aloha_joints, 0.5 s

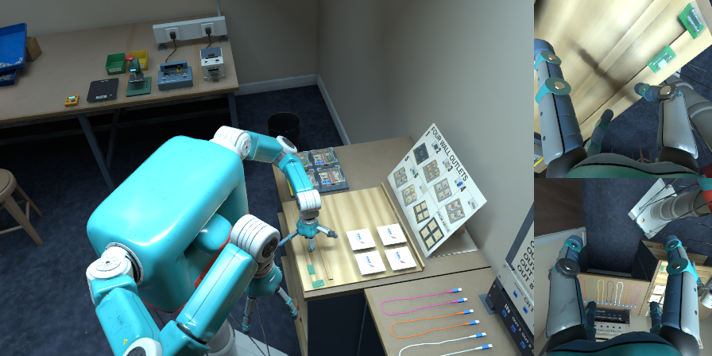R joints 96 53 -49 103 113 -114 -11, 382 -172 1314, 0 0 -100, 0 100 0, 126, tips 0 -73 123, 72 0 123, 0 72 123, -72 0 123. L joints 4 51 -29 130 -134 99 -4, 268 314 891, 0 0 -100, 60 -80 0, 46, tips 0 30 123, 97 0 108, 0 -29 123, -101 0 103. Torso joints 568. Base. Camera 682 -598 2170, -38 62 -69, 88 47 -7
[0.062, 0.897, -0.508, 2.270, -2.341, 1.721, -0.067, 0.36, 0.000, 0.030, 0.123, 0.097, 0.000, 0.108, 0.000, -0.029, 0.123, -0.101, 0.000, 0.103, 1.674, 0.923, -0.859, 1.800, 1.970, -1.998, -0.199, 1.00, 0.000, -0.073, 0.123, 0.072, 0.000, 0.123, 0.000, 0.072, 0.123, -0.072, 0.000, 0.123, 0.568, 0.000, 0.000, 0.000]

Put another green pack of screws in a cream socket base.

[0.340, 0.768, -0.770, 2.148, -2.350, 1.736, 0.123, 0.36, 0.000, 0.030, 0.123, 0.099, 0.000, 0.106, 0.000, -0.030, 0.123, -0.102, 0.000, 0.103, 1.675, 0.923, -0.858, 1.799, 1.971, -1.999, -0.198, 1.00, 0.000, -0.073, 0.123, 0.072, 0.000, 0.123, 0.000, 0.072, 0.123, -0.072, 0.000, 0.123, 0.567, 0.000, 0.000, 0.000]
